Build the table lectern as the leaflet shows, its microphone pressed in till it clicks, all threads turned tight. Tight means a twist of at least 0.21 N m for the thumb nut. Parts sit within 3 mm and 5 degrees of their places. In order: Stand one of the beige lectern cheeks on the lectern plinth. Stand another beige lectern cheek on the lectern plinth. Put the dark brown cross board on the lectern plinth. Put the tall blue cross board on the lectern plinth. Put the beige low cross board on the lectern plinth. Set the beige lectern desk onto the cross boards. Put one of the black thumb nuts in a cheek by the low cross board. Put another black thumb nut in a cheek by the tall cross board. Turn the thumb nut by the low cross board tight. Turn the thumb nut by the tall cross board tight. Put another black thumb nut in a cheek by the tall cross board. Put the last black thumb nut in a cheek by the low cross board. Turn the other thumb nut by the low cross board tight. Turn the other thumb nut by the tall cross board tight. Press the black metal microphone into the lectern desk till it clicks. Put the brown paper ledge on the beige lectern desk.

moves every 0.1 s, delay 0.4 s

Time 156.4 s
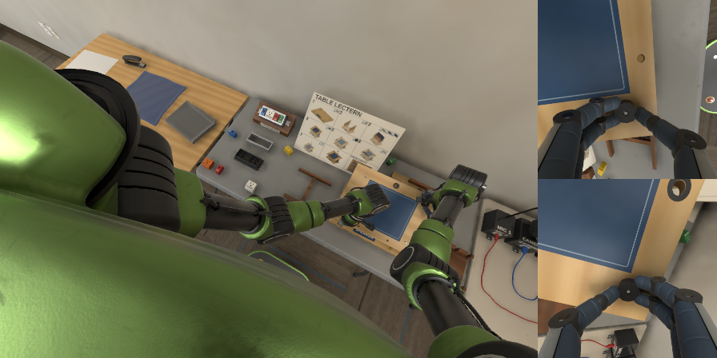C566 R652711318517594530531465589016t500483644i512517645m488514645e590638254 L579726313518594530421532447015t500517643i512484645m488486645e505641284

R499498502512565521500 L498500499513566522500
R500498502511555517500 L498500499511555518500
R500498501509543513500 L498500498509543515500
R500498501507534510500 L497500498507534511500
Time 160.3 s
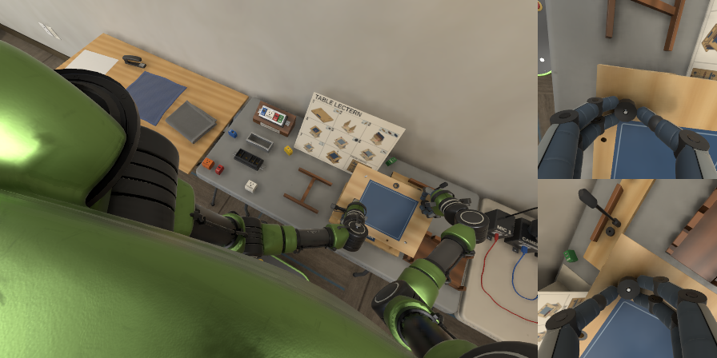C566 R650711319516594529516527405021t500479644i512521645m488515644e576649235 L581725314516594529542467585023t500521644i512480646m488482646e483650275

R500495499501502499500m500499500 L497496499501502500500t500499500m500499500
R500488497m500499500 L494490497501504500500i500500499m500499499
R494479497500499495500i500499500m500501500 L491479498498500497500i500501500m500500499
R485469500498493489500 L487468503494494493500m500501500
R472467509495484480500m500503500 L482461516487484486500t500502501i500499501m500498501
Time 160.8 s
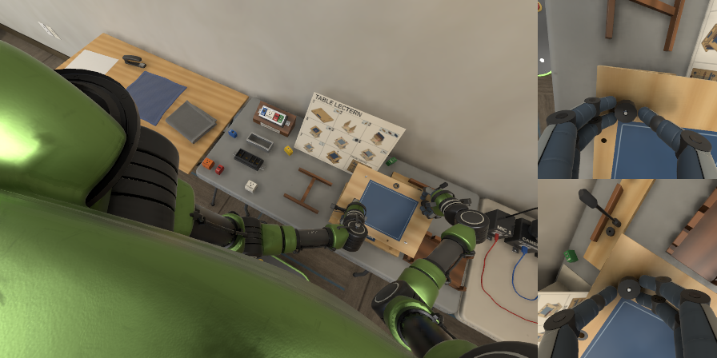C566 R650711319516594530515527405025t500478644i512523645m488517644e576650234 L581725314516594529542467584026t500522644i512477646m488480646e482650274

R461468519493476470500t500498501i500501501m500504501 L477458531480475480500t500503501m500497501
R455473526492470463500t500497501m500505502 L474460541475468474500t500503501i500498501m500497501
R454476529492467460500t500497501 L474462544474464472500m500497501
R458480527492465459500m500503501 L475468540474462471500t500502500i500499500
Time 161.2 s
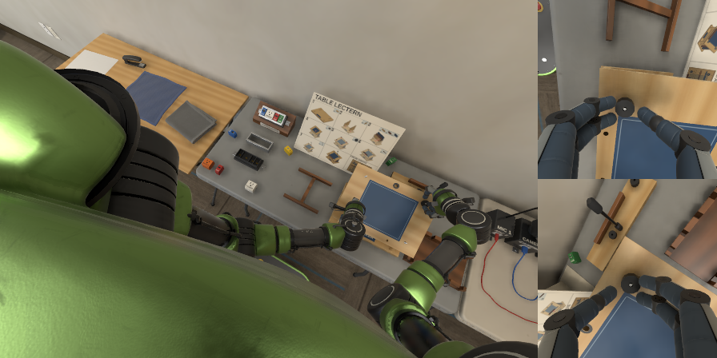C566 R648703319522593530521525405025t500478644i512523645m488518645e570651231 L577718314520594526539468586025t500521644i512478646m488480645e474652274

R463483523493464459500i500501500 L479473535476460472500t500501500
R468487518493462460500t500499500 L482480528477458473500
R474490514494461461500 L486486523478457475500
R479494512494461462500 L488491518479456475500
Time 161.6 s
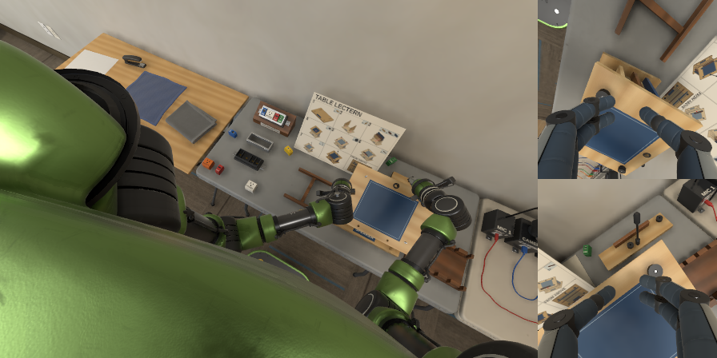C566 R635694328549580534558498419030t500476645i512524646m488523646e562653227 L570704327542590510496491599031t500524645i512476647m488476647e465653274

R483496510494460463500 L489495516480455476500
R484497509494460463500 L490496514480455476500
R485497508494460463500 L491496514480455476500
R485497508494460463500 L491495514479455476500
